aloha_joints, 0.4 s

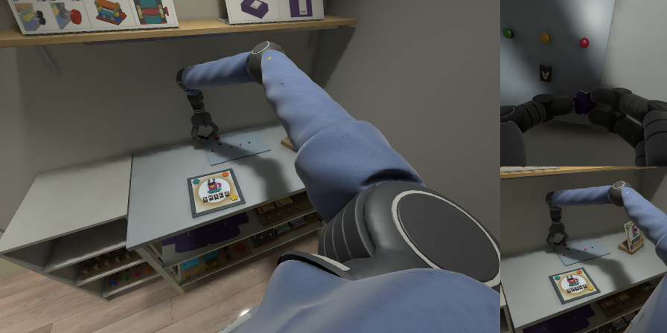R joints 98 33 -121 57 -71 15 42, 976 -470 853, 2 -7 -100, 28 96 -6, 18, tips 0 -23 159, 15 18 160, -15 17 161. Torso joints 676. Camera 121 -61 1496, 54 -48 -69, -66 -75 0
[1.716, 0.581, -2.119, 1.003, -1.242, 0.269, 0.725, 0.12, 0.000, -0.023, 0.159, 0.015, 0.018, 0.160, -0.015, 0.017, 0.161, 0.676]

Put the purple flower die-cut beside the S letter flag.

[1.763, 0.690, -2.078, 1.344, -1.249, 0.176, 0.939, 0.02, 0.000, -0.020, 0.157, 0.015, 0.015, 0.159, -0.015, 0.015, 0.160, 0.675]
